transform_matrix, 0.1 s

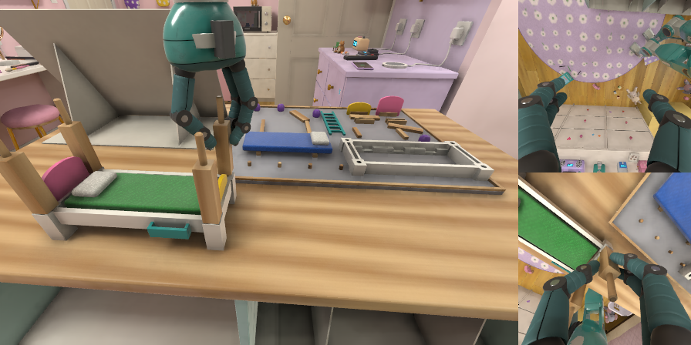R 408 -228 921, 0 -2 -100, -13 -99 2, 14, tips 0 -15 145, 12 15 146, -12 16 146. L 300 389 1097, 0 0 -100, -76 -65 0, 112, tips 0 66 145, 12 -64 147, -12 -64 147. Base. Head -46 35. Camera 170 -63 1058, 57 -59 -57, -72 -70 0
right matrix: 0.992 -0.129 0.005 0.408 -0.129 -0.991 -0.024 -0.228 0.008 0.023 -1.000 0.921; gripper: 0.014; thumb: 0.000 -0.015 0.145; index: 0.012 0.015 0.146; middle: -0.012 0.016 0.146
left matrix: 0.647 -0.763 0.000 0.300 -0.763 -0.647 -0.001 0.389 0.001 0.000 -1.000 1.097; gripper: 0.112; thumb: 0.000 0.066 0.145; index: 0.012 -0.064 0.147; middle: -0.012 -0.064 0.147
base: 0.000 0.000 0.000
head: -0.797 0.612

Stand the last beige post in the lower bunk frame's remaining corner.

right matrix: 0.992 -0.129 0.005 0.408 -0.129 -0.991 -0.024 -0.228 0.008 0.023 -1.000 0.918; gripper: 0.001; thumb: 0.000 -0.001 0.139; index: 0.012 0.005 0.142; middle: -0.012 0.005 0.142
left gripper: 0.113; index: 0.012 -0.065 0.147; middle: -0.012 -0.065 0.147
